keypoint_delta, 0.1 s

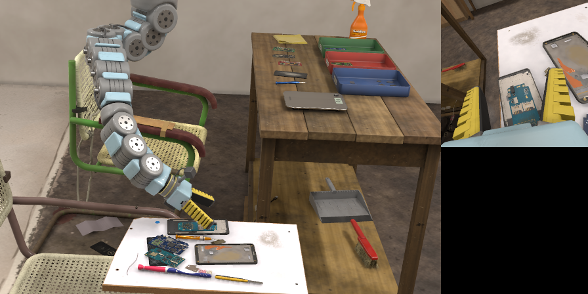R 13 919 1592, 82 57 0, -1 0 -100, 92. Base. Camera 962, 2 41 91, 100 -4 0

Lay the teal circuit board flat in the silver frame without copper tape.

R497487498500500505500500496 B500500500
